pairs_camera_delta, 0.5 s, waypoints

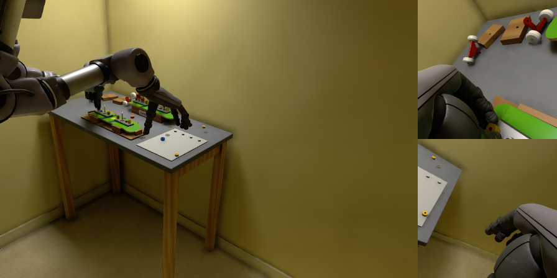R -135 -36 854, -8 90 43, 77 -22 61, 96, tips 15 -12 123, 26 105 124, 5 106 125, -16 106 122, -40 102 103. L -549 -164 1410, -8 90 43, 42 42 -81, 10, tips 15 -33 124, 21 -58 125, 5 -59 125, -11 -40 66, -27 -37 59. Base. Camera 1348, 8 -90 -43

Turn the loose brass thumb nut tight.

R: position x=+0 y=+0 z=+0 | L: position x=+0 y=+1 z=+0 rotation rx=-3.2 ry=+31.1 rz=+15.1 grip=-10 thumb thumb_x=+0 thumb_y=-10 thumb_z=-2 index index_x=+0 index_y=+7 index_z=-2 middle middle_x=+0 middle_y=+6 middle_z=-1 ring ring_x=+0 ring_y=-1 ring_z=-2 little little_x=+0 little_y=+0 little_z=-2 | base forward=+0 left=+0 turn_left=+0.0
